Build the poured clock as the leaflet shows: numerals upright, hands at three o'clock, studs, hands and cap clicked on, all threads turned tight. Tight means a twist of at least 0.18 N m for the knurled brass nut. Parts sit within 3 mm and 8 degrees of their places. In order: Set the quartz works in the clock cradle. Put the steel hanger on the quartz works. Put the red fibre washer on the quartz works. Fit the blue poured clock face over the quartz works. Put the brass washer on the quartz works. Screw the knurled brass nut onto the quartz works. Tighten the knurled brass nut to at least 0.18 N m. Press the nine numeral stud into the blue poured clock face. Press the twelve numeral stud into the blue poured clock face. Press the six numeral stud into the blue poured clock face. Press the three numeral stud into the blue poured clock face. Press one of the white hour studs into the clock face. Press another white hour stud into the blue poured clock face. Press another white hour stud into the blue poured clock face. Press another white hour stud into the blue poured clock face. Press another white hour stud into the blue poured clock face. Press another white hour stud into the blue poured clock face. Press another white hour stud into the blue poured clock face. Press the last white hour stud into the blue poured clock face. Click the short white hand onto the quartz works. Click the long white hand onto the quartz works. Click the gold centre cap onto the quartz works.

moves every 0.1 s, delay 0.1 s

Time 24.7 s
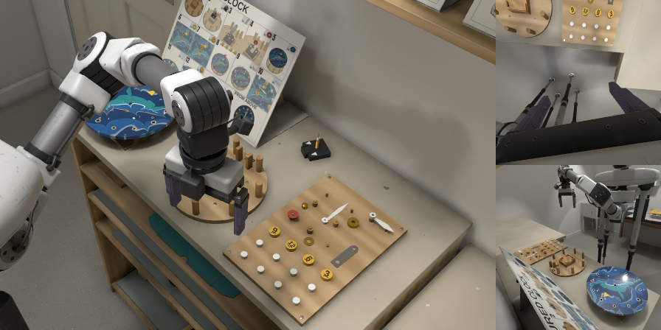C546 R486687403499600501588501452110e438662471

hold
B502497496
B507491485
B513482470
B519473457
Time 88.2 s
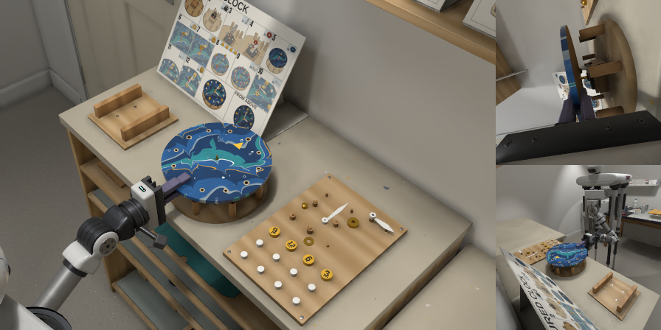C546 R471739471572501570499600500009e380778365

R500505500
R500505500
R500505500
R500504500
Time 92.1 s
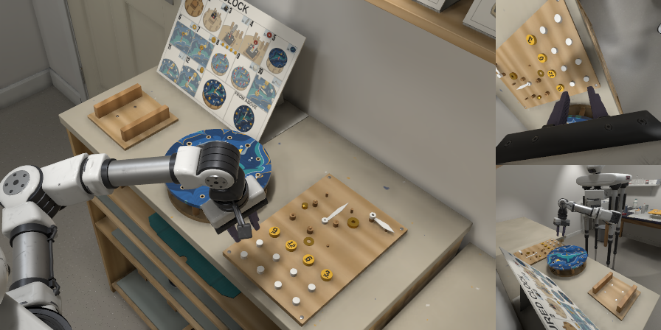C546 R507735428512599509414515451034e414701429

R540521489490502514500e560483505
R528525502496501505500e534502502
R516526509
R509521509
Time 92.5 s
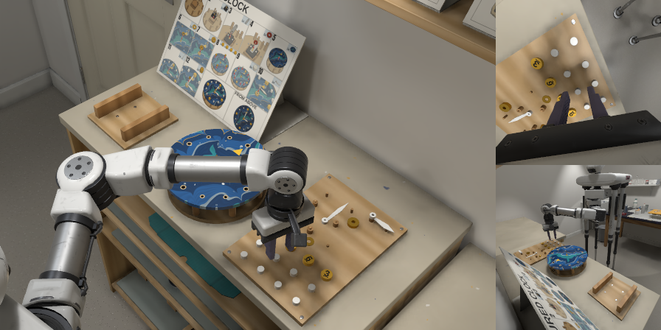C546 R520745427499600499412499452034e432699430

R505511506
hold
hold
R500500500
hold
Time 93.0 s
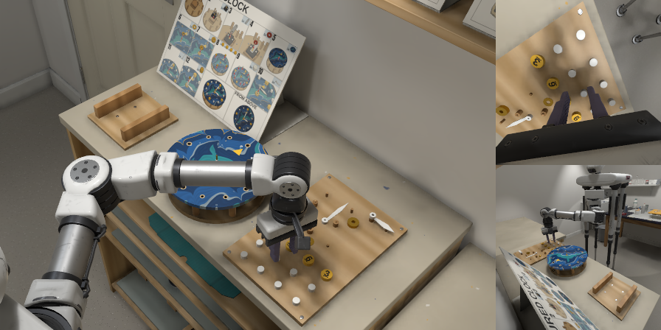C546 R522748428500600500412500452034e433700430

hold
R500501500
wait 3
B502500500
B512497500
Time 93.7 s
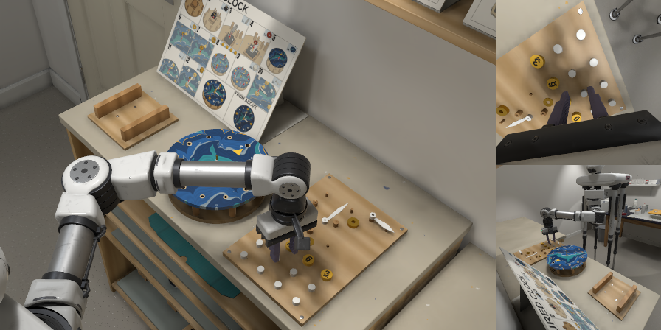C546 R522748428500600500412500452034e433700430

B527494500
B540491500
B543491500
B535492500
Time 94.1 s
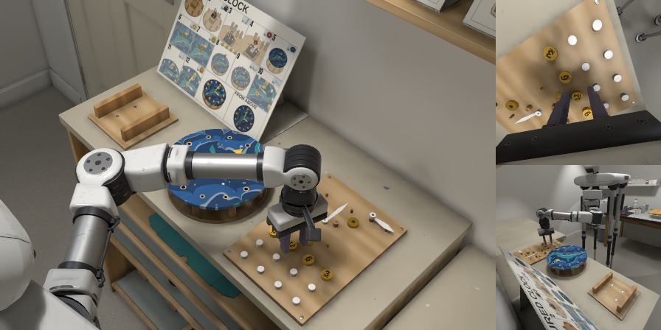C546 R531748437500600500412500452034e443700440

B519496500
hold
hold
hold
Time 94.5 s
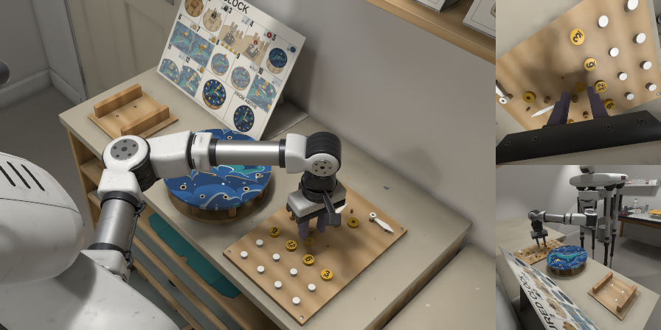C546 R536748442500600500412499452034e447700444

hold
hold
hold
R500501500500522500500
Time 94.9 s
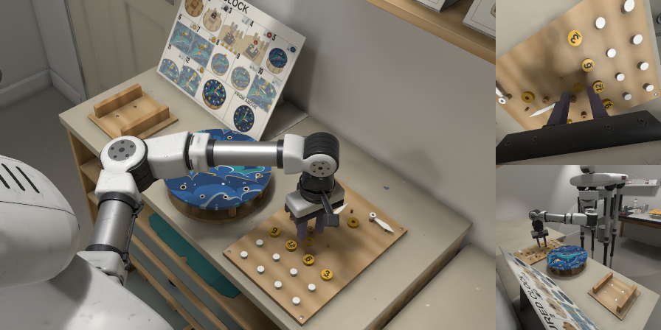C546 R536748442500600500412500452034e447700444

R500503500500544500500
R500504501501552500500
R499503500501549500500
R499502500500531500500
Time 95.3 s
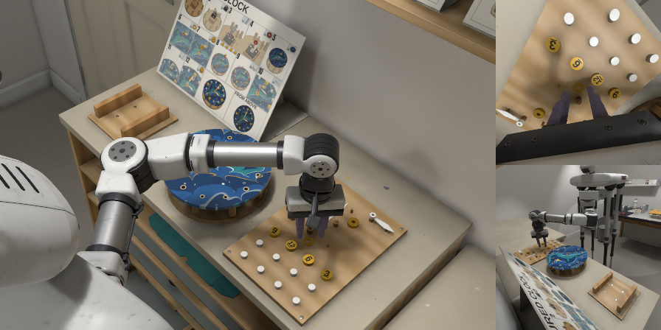C546 R536749442500600500402500519034e447701444

R500500500500512500500
hold
R500500500
hold
